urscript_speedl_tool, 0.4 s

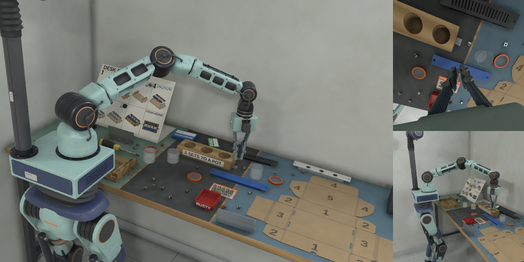R 252 852 1496, 0 100 0, 98 0 18, 11. Base. Camera 962, 4 45 89, 100 -9 0

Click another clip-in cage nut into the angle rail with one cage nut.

speedl(in_tool([-0.247, -0.054, -0.015, -0.01, -0.01, 0.46]), a=5)
rq_move(255)
set_base([0.000, 0.000, 0.000])
